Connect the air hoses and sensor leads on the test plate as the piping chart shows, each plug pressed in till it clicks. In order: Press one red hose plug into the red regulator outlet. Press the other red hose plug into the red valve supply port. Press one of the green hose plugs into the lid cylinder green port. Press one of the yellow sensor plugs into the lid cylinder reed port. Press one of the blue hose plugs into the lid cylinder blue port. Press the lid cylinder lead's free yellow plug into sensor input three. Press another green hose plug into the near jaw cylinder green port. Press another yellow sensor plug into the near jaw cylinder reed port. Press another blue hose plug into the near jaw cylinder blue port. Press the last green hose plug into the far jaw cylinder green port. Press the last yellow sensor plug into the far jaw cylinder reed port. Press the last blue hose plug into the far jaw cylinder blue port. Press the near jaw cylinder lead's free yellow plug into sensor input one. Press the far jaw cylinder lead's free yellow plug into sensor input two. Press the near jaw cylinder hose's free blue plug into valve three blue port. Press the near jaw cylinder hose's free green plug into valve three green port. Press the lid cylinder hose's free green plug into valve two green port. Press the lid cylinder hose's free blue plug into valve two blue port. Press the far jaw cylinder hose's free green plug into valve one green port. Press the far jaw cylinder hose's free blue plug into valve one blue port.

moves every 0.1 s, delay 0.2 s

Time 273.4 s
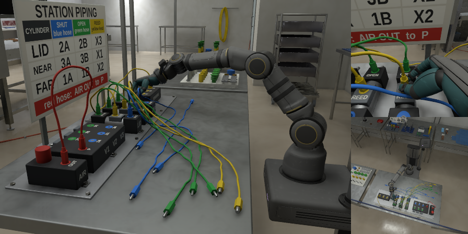C518 R460571530461567437415499552000t515532604i514551606m506538552e570537509

Rt502527487i506470485
Rt501520491i504477490
Rt500514495i503483494
hold
R500499501t500509497i502488496m500500502
R500500502t499500499i500497498m500499505
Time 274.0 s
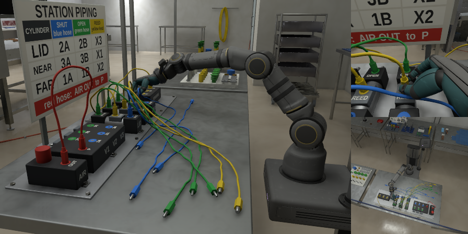C518 R460571530461567437415499552001t514531604i513551606m506538552e570537509

R500499503t499493500i499504499m500497507
R501497505t499492500i500505500m500499507
R504488509t499493500i500505500
R509478513t499496500m500501503
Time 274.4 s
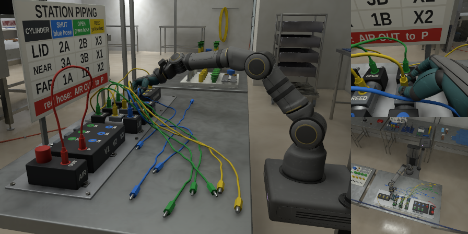C518 R460571531461567437415499552005t513527604i513553605m506536558e569537509

R514463514t500499500i499500500
R520453514501500499500
R526453513505499497500t500501500i500499500
R530461514511498495500
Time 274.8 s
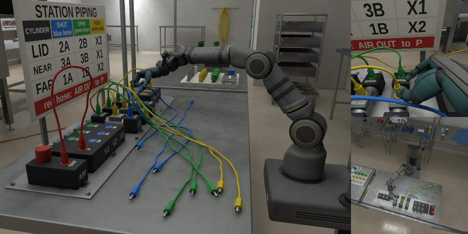C518 R462564534461567437415499552013t513522604i513557605m506537562e570537510

R531477514516497493500
R529491514519496492500
R528501514520495490500
R527505513520495490500
